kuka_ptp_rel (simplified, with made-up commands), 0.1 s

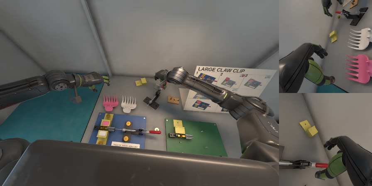R joints 58 37 -71 108 33 -68 32, 522 -103 112, 17 -17 -97, 84 55 5, 78, tips 15 0 125, 24 93 126, 6 93 125, -10 40 66, -21 39 59. L joints 71 84 -87 127 67 -31 -4, 420 266 158, 29 4 -95, -61 78 -16, 66, tips 15 -6 124, 24 -87 125, 6 -87 125, -10 -40 66, -22 -39 59. Torso joints 453. Base. Head 5 56. Camera 93 7 610, 55 5 -83, 9 -100 0

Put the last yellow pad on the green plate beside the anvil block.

R: PTP_REL {A1 0.48, A2 -5.85, A3 -0.46, A4 -6.14, A5 -2.32, A6 -1.47, A7 1.77}
L: GRIP(66.1)
